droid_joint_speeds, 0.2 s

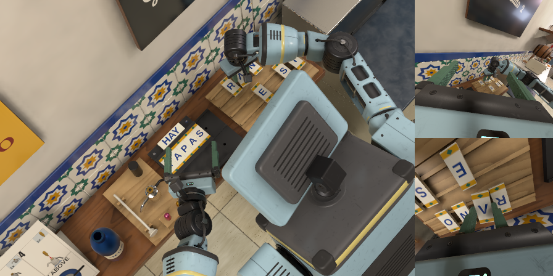R joints 111 28 -80 72 -97 96 -126, 615 -202 53, 0 -1 -100, 21 98 -1, 34. L joints 35 128 19 140 0 -7 -38, 429 152 405, 72 -68 -12, -68 -73 10, 110. Torso joints 408. Base. Camera -101 394 1887, 33 -18 -93, -72 -69 -12

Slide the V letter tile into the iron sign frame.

[-0.05, 0.01, 0.09, 0.35, -0.02, 0.04, 1.86, 0.78, 0.00, 0.00, 0.00, 0.00, 0.00, 0.00, 0.00, 0.00, 0.000, 0.000, 0.000, 0.00]
